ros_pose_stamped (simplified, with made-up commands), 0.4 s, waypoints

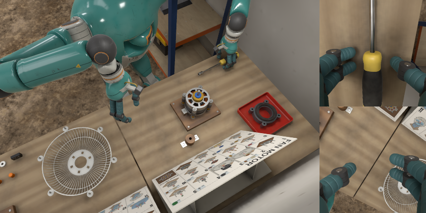R 439 -270 272, 27 -1 -96, 35 -93 10, 47, tips 0 -32 146, 12 31 146, -12 32 146. L 419 279 20, -1 -4 -100, -96 29 -1, 48, tips 0 33 145, 12 -32 146, -12 -31 146. Base. Camera 762 -419 930, -36 30 -88, 68 73 -3
right_pose: {position: {x: 0.4387, y: -0.2701, z: 0.2715}, orientation: {x: 0.974, y: 0.182, z: 0.132, w: 0.028}}
right_gripper: {position: 0.0469}
right_thumb: {thumb_x: 0.0000, thumb_y: -0.0324, thumb_z: 0.1457}
right_index: {index_x: 0.0115, index_y: 0.0312, index_z: 0.1462}
right_middle: {middle_x: -0.0115, middle_y: 0.0319, middle_z: 0.1465}
left_pose: {position: {x: 0.4189, y: 0.2792, z: 0.0205}, orientation: {x: 0.597, y: -0.802, z: 0.016, w: 0.016}}
left_gripper: {position: 0.0476}
left_thumb: {thumb_x: 0.0000, thumb_y: 0.0332, thumb_z: 0.1448}
left_index: {index_x: 0.0115, index_y: -0.0317, index_z: 0.1461}
left_middle: {middle_x: -0.0115, middle_y: -0.0313, middle_z: 0.1463}
base: {forward: 0.0000, left: 0.0000, turn_left: 0.000}

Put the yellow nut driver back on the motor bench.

right_pose: {position: {x: 0.4386, y: -0.2702, z: 0.2714}, orientation: {x: 0.974, y: 0.182, z: 0.132, w: 0.028}}
right_gripper: {position: 0.0474}
right_thumb: {thumb_x: 0.0000, thumb_y: -0.0333, thumb_z: 0.1455}
right_index: {index_x: 0.0115, index_y: 0.0318, index_z: 0.1462}
right_middle: {middle_x: -0.0115, middle_y: 0.0320, middle_z: 0.1464}
left_pose: {position: {x: 0.4195, y: 0.2793, z: 0.0622}, orientation: {x: 0.601, y: -0.799, z: 0.012, w: 0.016}}
left_gripper: {position: 0.0479}
left_thumb: {thumb_x: 0.0000, thumb_y: 0.0332, thumb_z: 0.1458}
left_index: {index_x: 0.0115, index_y: -0.0318, index_z: 0.1470}
left_middle: {middle_x: -0.0115, middle_y: -0.0315, middle_z: 0.1463}
base: {forward: 0.0000, left: -0.0001, turn_left: 0.000}
